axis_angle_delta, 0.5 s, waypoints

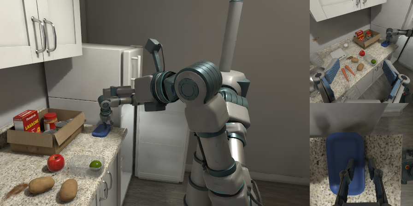R 594 -281 944, -1 -34 -94, -100 7 -1, 31. L 370 413 1392, 72 -61 -32, -68 -72 -15, 96. Base. Camera 285 879 1532, 1 -95 -32, -100 -3 6

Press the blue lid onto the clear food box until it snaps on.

right position: 0.0 0.1 -0.4
left rotation: 0.68 -0.73 -0.01 0.1
base: 0.0 0.0 0.0
